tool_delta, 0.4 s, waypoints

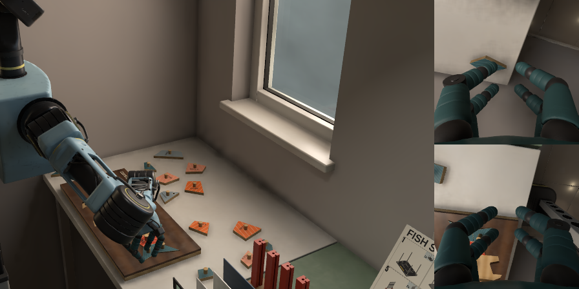R -173 925 1188, 0 100 0, -76 0 -65, 23, tips 19 -20 131, 19 20 131, -19 20 131, -19 -20 131. L -604 996 1795, -10 99 9, -68 0 -73, 23, tips 19 20 131, 19 -20 131, -19 -19 131, -19 20 131. Base. Camera 1872, 1 44 90, 100 -3 0

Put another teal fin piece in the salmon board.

R500499500500500500499i500500500m500500500r500500500 L481466503500478500501t500500500i500500500m500501500r500500500 B500500500
